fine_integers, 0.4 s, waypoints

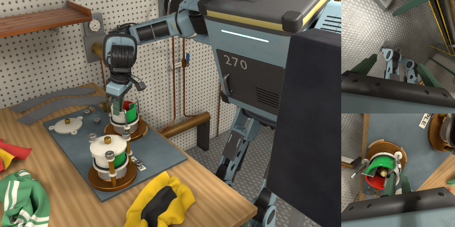R 441 -301 928, 9 -17 -98, 89 46 0, 15. L 153 221 708, 8 -29 -95, 37 -88 30, 110. Base. Camera 976 542 1487, -59 -63 -51, -72 69 -3
44087,-30066,92822,15386,25426,-1461,1458,15342,22144,70811,27788,5549,351,11000,0,0,0

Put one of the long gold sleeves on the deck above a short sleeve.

41913,-35005,97919,17524,24864,-1070,1458,15329,22132,70796,27787,5549,353,11000,-18,-13,0
